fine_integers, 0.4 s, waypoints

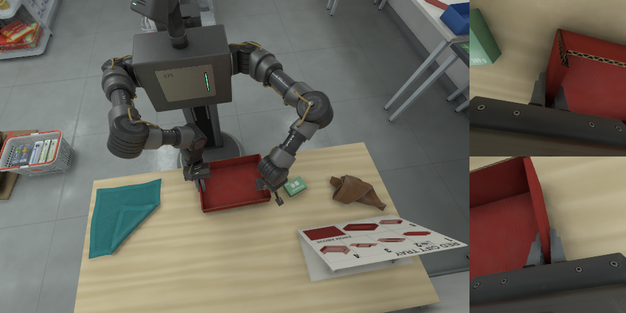R 476 -22 39, 50 0 -87, 0 -100 0, 10. L 504 268 32, -25 0 -97, 1 -100 0, 9. Base. Camera 826 97 995, -45 5 -89, 16 99 -2
47627,-2205,3908,-30331,-22,-8050,989,50376,26821,3195,31153,108,-4036,861,0,0,0

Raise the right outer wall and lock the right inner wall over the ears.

47677,-2191,3069,-30368,47,-8084,823,50330,26814,3176,31125,-6,-4108,406,-7,0,0
